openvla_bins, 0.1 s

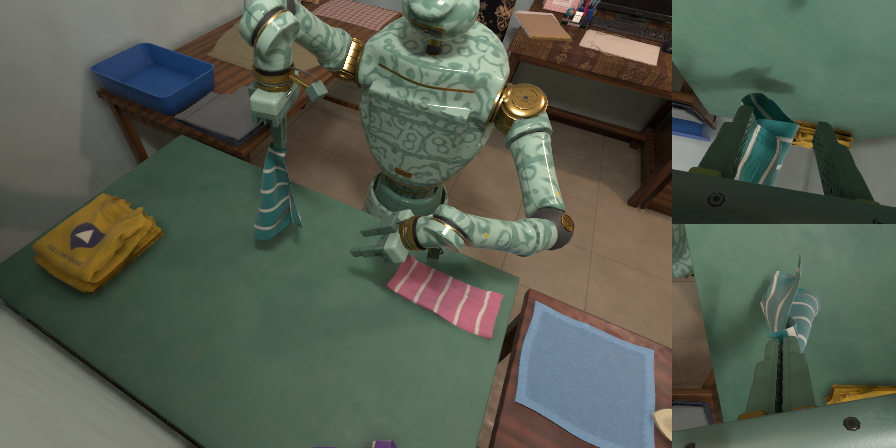R -109 -162 709, -4 64 77, -28 73 -62, 2. L 58 40 808, -72 15 68, -41 69 -59, 50. Base. Camera 1541, 3 -64 -77

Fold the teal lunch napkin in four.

128 128 128 128 128 128 13 121 127 127 129 129 130 111 128 128 128
